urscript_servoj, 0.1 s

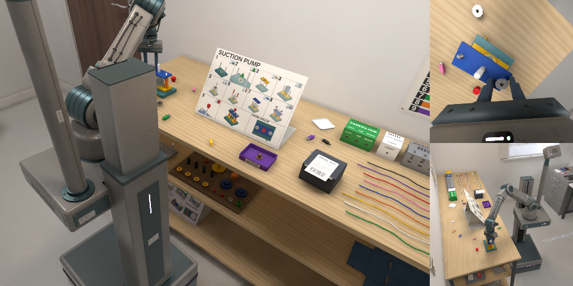R joints 84 47 43 84 -33 64 -169, 376 -487 120, 0 1 -100, 71 71 1, 35. Torso joints 502. Base. Camera -739 370 751, 49 -62 -62, -75 -66 7
servoj([1.4624, 0.8122, 0.7551, 1.4644, -0.5810, 1.1117, -2.9553])
rq_move(173)
set_torso([0.502])
set_base([0.000, 0.000, 0.0000])

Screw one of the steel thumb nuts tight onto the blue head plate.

servoj([1.4603, 0.8122, 0.7530, 1.4636, -0.5800, 1.1114, -2.9488])
rq_move(254)
set_base([0.000, 0.000, 0.0004])
